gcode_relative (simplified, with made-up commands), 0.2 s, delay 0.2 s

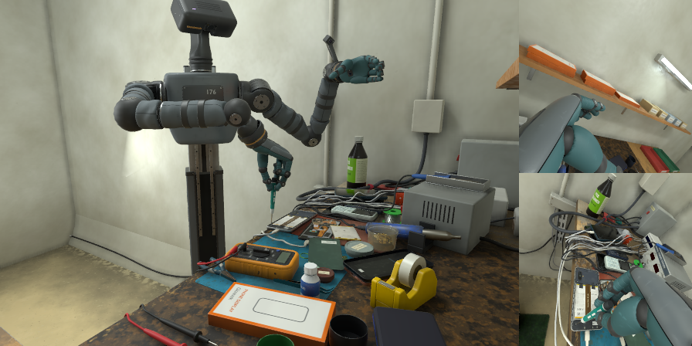R 352 161 120, -6 2 -100, -30 95 4, 2, tips 15 37 125, 25 55 127, 6 53 125, -10 41 59, -22 40 53. L 322 388 411, 79 -56 -24, -61 -76 -23, 96, tips 15 12 123, 21 -106 124, 4 -106 125, -13 -107 122, -28 -104 102. Camera 1174 -46 342, -96 20 -22, 20 98 -1

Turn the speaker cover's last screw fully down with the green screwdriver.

T1 G91 G1 X1.0 Y-1.1 Z0.2 A-0.2 B0.0 C-14.0 S0.0
